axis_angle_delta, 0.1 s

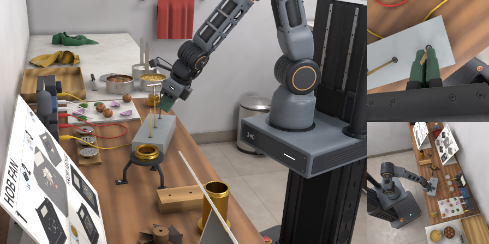R 417 -195 92, 29 -35 -89, -78 -62 -1, 2. Base. Camera 1089 912 576, -52 -77 -38, -84 55 3

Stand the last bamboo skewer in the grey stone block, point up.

position: 0.0 0.0 -0.3; rotation: 0.65 0.68 0.34 0.8; gripper: 4.2
base: 0.0 0.0 0.0
